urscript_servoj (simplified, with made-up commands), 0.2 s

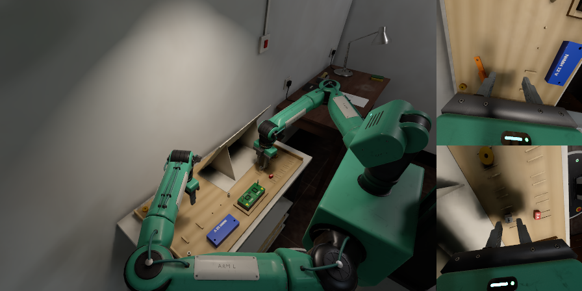R joints 104 50 -110 124 -88 76 -5, 469 -204 65, 0 1 -100, -98 22 0, 31. L joints 101 44 -99 102 97 -87 -35, 587 211 127, 1 0 -100, -100 5 0, 57. Torso joints 520. Camera 137 567 882, 47 -59 -65, -79 -62 -1
right: servoj([1.8082, 0.8673, -1.9268, 2.1634, -1.5435, 1.3329, -0.0815])
right: rq_move(184)
left: servoj([1.7569, 0.7623, -1.7233, 1.7847, 1.6871, -1.5191, -0.6153])
left: rq_move(122)
set_torso([0.520])

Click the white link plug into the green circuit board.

right: servoj([1.7819, 0.8594, -1.9372, 2.1535, -1.5721, 1.3148, -0.0775])
